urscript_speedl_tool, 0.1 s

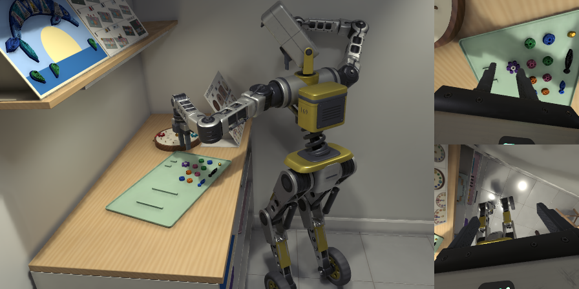R 372 521 1932, 0 100 0, 90 0 43, 110. L -194 736 1521, 0 100 0, 60 0 -80, 40. Base. Camera 823, -3 44 90, 100 7 0

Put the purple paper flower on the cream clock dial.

speedl(in_tool([0.000, 0.000, 0.000, 0.00, 0.00, 0.00]), a=5) # right
rq_move(0) # right
speedl(in_tool([-0.059, 0.065, 0.108, -0.01, -0.01, 0.15]), a=5) # left
rq_move(163) # left
set_base([0.000, 0.000, 0.00])
